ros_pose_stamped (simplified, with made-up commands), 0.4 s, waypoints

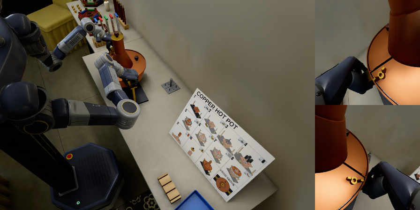R 473 77 920, 1 0 -100, 100 0 1, 7, tips 16 30 124, 16 61 124, 7 44 69, -10 40 61, -21 40 55. L 473 397 920, 1 0 -100, -100 0 -1, 9, tips 16 -28 124, 16 -60 125, 6 -44 69, -10 -40 62, -21 -39 56. Base. Camera 287 -706 1741, 25 57 -79, 91 -41 -1
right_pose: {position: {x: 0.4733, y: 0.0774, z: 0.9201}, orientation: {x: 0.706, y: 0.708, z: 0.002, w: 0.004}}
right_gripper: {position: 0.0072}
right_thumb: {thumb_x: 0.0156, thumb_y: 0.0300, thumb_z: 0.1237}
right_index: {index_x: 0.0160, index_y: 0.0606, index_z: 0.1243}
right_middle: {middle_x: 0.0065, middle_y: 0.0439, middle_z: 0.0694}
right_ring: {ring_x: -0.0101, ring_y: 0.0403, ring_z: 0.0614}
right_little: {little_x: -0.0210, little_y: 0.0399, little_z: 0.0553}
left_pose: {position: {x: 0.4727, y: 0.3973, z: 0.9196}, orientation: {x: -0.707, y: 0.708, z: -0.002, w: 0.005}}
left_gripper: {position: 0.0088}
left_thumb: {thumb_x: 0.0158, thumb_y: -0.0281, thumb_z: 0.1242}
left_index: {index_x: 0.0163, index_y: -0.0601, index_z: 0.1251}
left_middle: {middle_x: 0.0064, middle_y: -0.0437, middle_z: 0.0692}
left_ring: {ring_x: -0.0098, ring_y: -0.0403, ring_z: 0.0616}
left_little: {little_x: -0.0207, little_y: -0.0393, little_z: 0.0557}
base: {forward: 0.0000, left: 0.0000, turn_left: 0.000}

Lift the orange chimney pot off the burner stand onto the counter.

right_pose: {position: {x: 0.4727, y: 0.0775, z: 0.9605}, orientation: {x: 0.707, y: 0.707, z: 0.007, w: 0.008}}
right_gripper: {position: 0.0000}
right_thumb: {thumb_x: 0.0174, thumb_y: 0.0495, thumb_z: 0.1171}
right_index: {index_x: 0.0183, index_y: 0.0442, index_z: 0.1182}
right_middle: {middle_x: 0.0066, middle_y: 0.0439, middle_z: 0.0645}
right_ring: {ring_x: -0.0100, ring_y: 0.0415, ring_z: 0.0567}
right_little: {little_x: -0.0214, little_y: 0.0412, little_z: 0.0520}
left_pose: {position: {x: 0.4710, y: 0.3962, z: 0.9599}, orientation: {x: -0.706, y: 0.708, z: -0.005, w: 0.008}}
left_gripper: {position: 0.0000}
left_thumb: {thumb_x: 0.0172, thumb_y: -0.0487, thumb_z: 0.1176}
left_index: {index_x: 0.0192, index_y: -0.0398, index_z: 0.1175}
left_middle: {middle_x: 0.0065, middle_y: -0.0438, middle_z: 0.0652}
left_ring: {ring_x: -0.0097, ring_y: -0.0412, ring_z: 0.0577}
left_little: {little_x: -0.0207, little_y: -0.0393, little_z: 0.0530}
base: {forward: -0.0001, left: 0.0000, turn_left: 0.000}
